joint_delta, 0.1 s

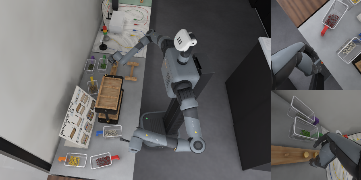R joints 15 69 -46 100 24 -76 86, 501 -470 107, -22 -16 -96, 70 -72 -4, 26, tips 17 17 124, 26 75 125, 6 44 75, -13 40 67. L joints -14 70 4 119 81 -88 100, 404 370 211, -15 -75 -65, -14 -63 76, 23, tips 16 -27 124, 25 -67 124, 6 -67 125, -13 -40 67. Torso joints 792. Base. Camera 488 742 1462, -10 -54 -84, -99 12 5

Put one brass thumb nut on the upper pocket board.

R474499472483403563514499t500500500i500500500m500500500r500500500 L501500499500500500500500t500500500i500500500m500500500r500500500 B500500500
